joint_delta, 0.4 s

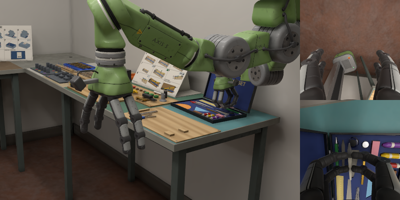R joints 42 -15 33 84 117 140 23, 292 -441 28, -20 -3 -98, 50 85 -13, 5, tips 19 -11 130, 18 10 130, -18 10 130, -18 -10 130. L joints 54 -18 87 46 113 155 -143, 320 531 217, 0 0 -100, 92 -38 0, 126, tips 18 74 147, 18 -74 147, -18 -74 147, -18 74 147. Torso joints 776. Base. Camera -54 1159 495, 40 -88 -26, -91 -42 3

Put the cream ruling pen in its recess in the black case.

R515510488491504487512495t500502499i500497498m500497498r500503498 B500500500
